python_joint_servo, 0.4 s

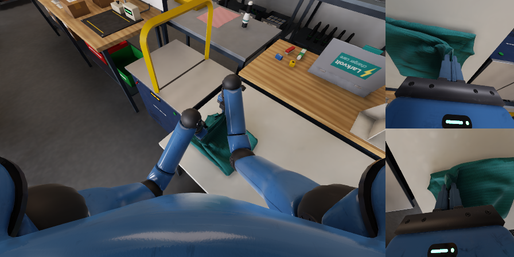R joints -6 27 91 -6 -113 -132, 590 -181 114, 8 -8 -99, -70 -71 0, 8. L joints -33 10 115 3 -110 -10, 440 -34 114, 19 -18 -97, 70 71 0, 5. Torso joints 667. Base. Head 0 60. Camera 97 0 776, 50 0 -87, 0 -100 0
right.servo_j([-0.107, 0.464, 1.585, -0.101, -1.975, -2.296])
right.gripper.move(0.008)
left.servo_j([-0.582, 0.172, 2.002, 0.052, -1.914, -0.172])
left.gripper.move(0.005)
torso.move(0.667)
base.move(0.000, 0.000, 0.000)
head.move(0.002, 1.046)

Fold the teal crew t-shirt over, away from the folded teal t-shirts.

right.servo_j([-0.129, 0.520, 1.383, -0.114, -1.925, -2.274])
right.gripper.move(0.009)
left.servo_j([-0.511, 0.193, 1.869, 0.144, -1.894, -0.198])
left.gripper.move(0.000)
